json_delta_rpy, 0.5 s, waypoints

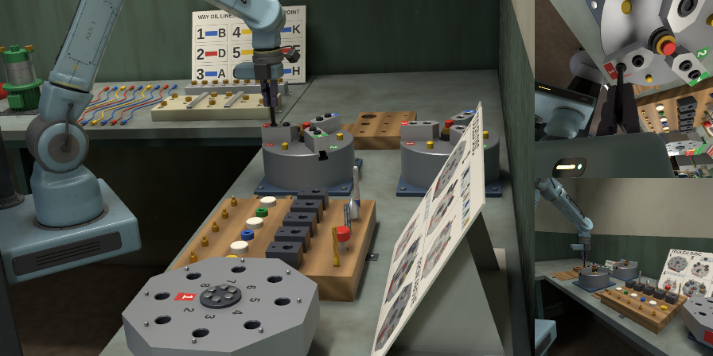R 528 -108 186, 0 -1 -100, 63 -78 1, 7. Base. Camera -163 -1643 622, 37 86 -35, 90 -42 -9

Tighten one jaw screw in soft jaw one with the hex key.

{"arm": {"position": {"x": -3.8, "y": 3.9, "z": -0.2}, "rotation": {"roll": 0.4, "pitch": -0.2, "yaw": -58.6}, "grip": 0.00}, "base": {"forward": -0.1, "left": -0.1, "turn_left": 0.0}}
